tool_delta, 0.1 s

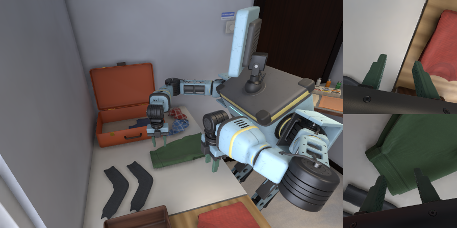R -87 675 836, 4 100 0, 100 -4 1, 46. L 142 577 576, -1 100 1, 33 1 -94, 44. Base. Camera 773, -2 50 86, 100 3 0

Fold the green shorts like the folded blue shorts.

R497471516498501484500 L500500500 B500500500
